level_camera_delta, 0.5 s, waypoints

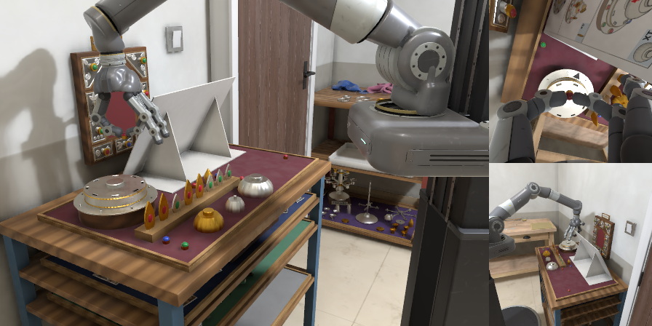R -305 299 1051, 7 100 -1, 99 -7 -11, 8, tips 0 -18 158, 30 96 176, 0 13 160, -30 96 176. Base. Camera 486, 0 34 94, 100 0 0

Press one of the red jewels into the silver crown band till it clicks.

R502595501500500501492t500506497i500500500m500490495r500500500 B500500500
